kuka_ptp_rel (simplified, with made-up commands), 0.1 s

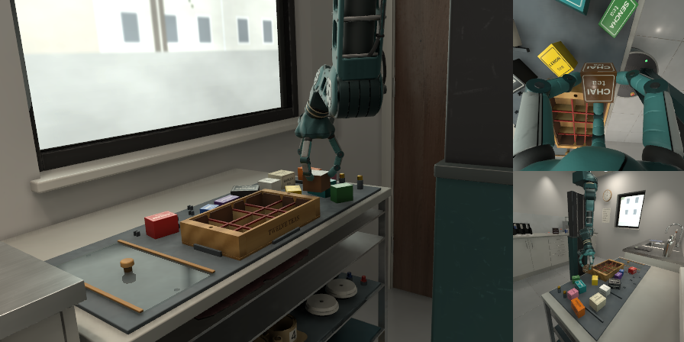R joints 51 9 91 19 -64 150, 365 -303 108, 0 0 -100, -92 40 0, 55, tips 0 -36 152, 32 18 152, -30 17 151. Torso joints 827. Base. Camera -240 656 381, 63 -75 -22, -77 -63 -6

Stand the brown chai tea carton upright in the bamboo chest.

PTP_REL {A1 -2.50, A2 -1.34, A3 2.52, A4 2.20, A5 -2.38, A6 -3.47}
GRIP(40.1)
